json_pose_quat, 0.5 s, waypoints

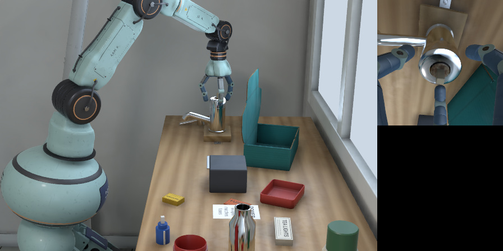R 432 295 147, 1 0 -100, 91 -41 1, 74, tips 0 -45 147, 39 23 147, -38 22 147. Base. Camera 225 -1808 749, 5 95 -32, 100 -5 0
{"arm": {"position": [0.432, 0.295, 0.147], "rotation": [0.003, 0.841, 0.541, 0.003], "gripper": 0.074, "thumb": [0.000, -0.045, 0.147], "index": [0.039, 0.023, 0.147], "middle": [-0.038, 0.022, 0.147]}, "base": [0.000, 0.000, 0.000]}

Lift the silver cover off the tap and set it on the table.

{"arm": {"position": [0.432, 0.296, 0.139], "rotation": [0.004, 0.840, 0.542, 0.004], "gripper": 0.040, "thumb": [0.000, -0.034, 0.146], "index": [0.029, 0.016, 0.146], "middle": [-0.028, 0.016, 0.147]}}
